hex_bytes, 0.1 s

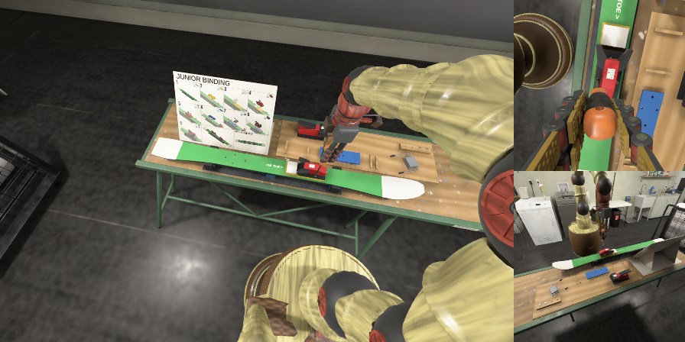R 232 621 391, 0 100 2, 1 -2 100, 31. Base. Camera 871, 0 89 46, 100 0 0

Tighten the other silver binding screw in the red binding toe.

7FD8088018047F2ABFD5B800800800
